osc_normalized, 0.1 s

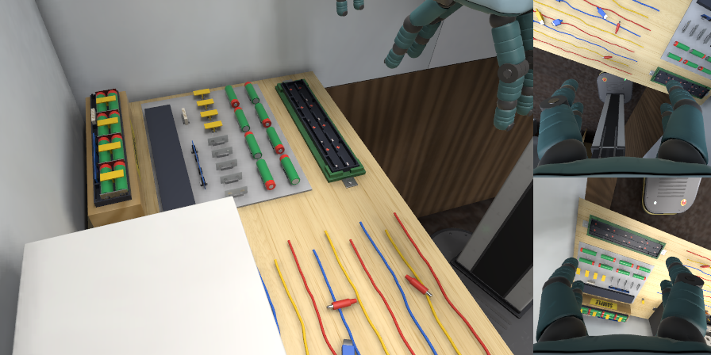R 329 -410 276, 1 0 -100, 0 100 0, 112, tips 19 -66 131, 19 66 131, -19 66 131, -19 -66 131. L 450 -84 324, 1 0 -100, 0 -100 0, 112, tips 19 66 131, 19 -66 131, -19 -66 131, -19 66 131. Base. Camera 826 88 561, -42 -55 -73, -80 61 0

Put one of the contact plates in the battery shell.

[0.012, 0.000, -0.004, 0.000, 0.003, 0.000, -1.00, 0.000, 0.000, 0.000, 0.000, 0.000, 0.000, 0.000, 0.000, 0.000, 0.000, 0.000, 0.000, 0.013, 0.001, -0.005, 0.000, 0.003, 0.000, -1.00, 0.000, 0.000, 0.000, 0.000, 0.000, 0.000, 0.000, 0.000, 0.000, 0.000, 0.000, 0.000, 0.120, -0.003, 0.047]
